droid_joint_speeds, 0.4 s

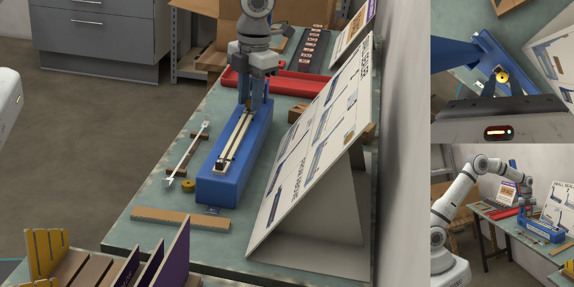R joints 7 45 76 0 59 -40, 700 -76 86, 0 0 -100, 55 -84 -1, 30. Torso joints 443. Base. Camera 506 -1198 592, 10 88 -47, 100 -9 4

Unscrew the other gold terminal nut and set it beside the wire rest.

[0.01, 0.02, -0.03, 0.01, 0.02, -1.53, 0.82, 0.000, 0.000, 0.000, 0.000]
